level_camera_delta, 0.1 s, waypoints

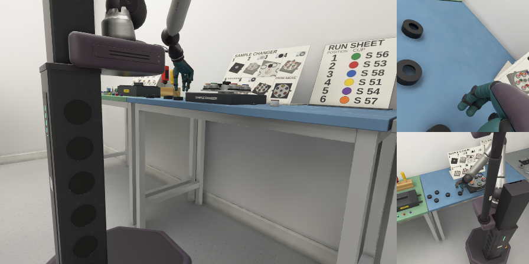R -83 -16 1098, 0 100 0, 46 0 89, 63, tips 15 8 124, 24 85 125, 6 86 125, -10 40 66, -22 39 60. Base. Camera 861, 1 17 98, 100 -3 0

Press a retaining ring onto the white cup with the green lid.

R488510496500500501501t500500500i500500500m500501500r500500500l500500500 B500500500
